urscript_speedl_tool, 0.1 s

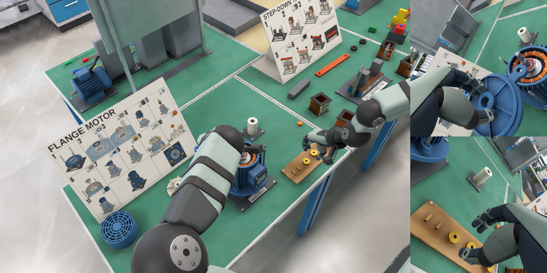R 268 821 586, 1 100 0, -54 0 84, 36, tips 12 15 104, 20 64 105, 5 64 105, -8 34 55. L -35 648 463, 0 100 1, 29 1 -96, 24, tips 12 -19 104, 20 -56 105, 5 -56 105, -9 -35 48. Base. Camera 902, -7 77 64, 100 10 0

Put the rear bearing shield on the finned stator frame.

speedl(in_tool([-0.004, 0.001, 0.002, 0.00, 0.00, 0.00]), a=5) # right
rq_move(140) # right
set_thumb([0.000, 0.000, 0.000]) # right
set_index([0.000, 0.000, 0.000]) # right
set_middle([0.000, 0.000, 0.000]) # right
set_ring([0.000, 0.000, 0.000]) # right
speedl(in_tool([0.183, -0.111, 0.004, -0.05, -0.03, 0.24]), a=5) # left
rq_move(225) # left
set_thumb([0.000, 0.000, 0.000]) # left
set_index([0.000, 0.000, 0.000]) # left
set_middle([0.000, 0.000, 0.000]) # left
set_ring([0.000, 0.000, 0.000]) # left
set_base([0.000, 0.000, 0.00])
